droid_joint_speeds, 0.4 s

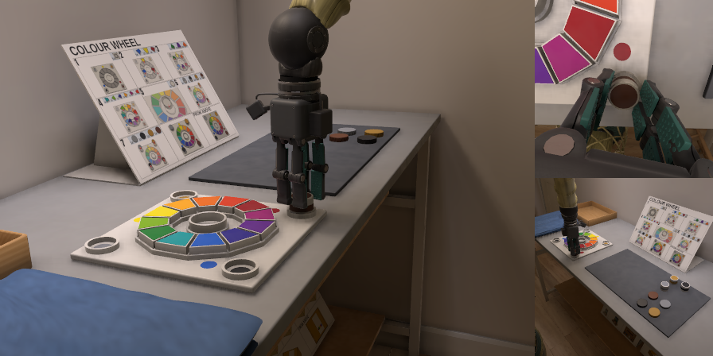R joints 136 25 32 127 -67 -43 77, 568 -117 50, 0 0 -100, -12 -99 0, 35. Torso joints 552. Camera 143 639 343, 52 -80 -30, -85 -53 -3

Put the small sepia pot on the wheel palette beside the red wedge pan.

[0.00, 0.00, 0.00, 0.00, 0.00, 0.00, 0.00, 0.55, 0.000]
